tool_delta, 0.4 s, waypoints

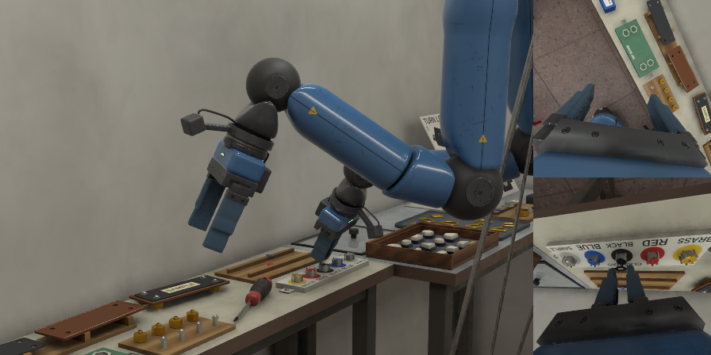R 112 452 1807, -33 85 42, -57 17 -80, 19. L -85 273 1218, -42 91 -4, -27 -8 96, 94. Base. Camera 504, 0 16 99, 100 1 0

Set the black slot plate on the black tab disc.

R504500505499500501499 B500500500
